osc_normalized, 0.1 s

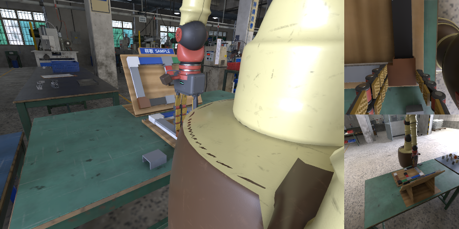R 309 -129 66, 0 0 -100, -97 26 0, 53. Base. Camera 9 291 307, 61 -71 -36, -75 -66 2

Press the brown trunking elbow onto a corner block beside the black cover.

[0.002, 0.000, -0.031, 0.000, 0.000, 0.000, 0.34, 0.000, 0.000, 0.000]
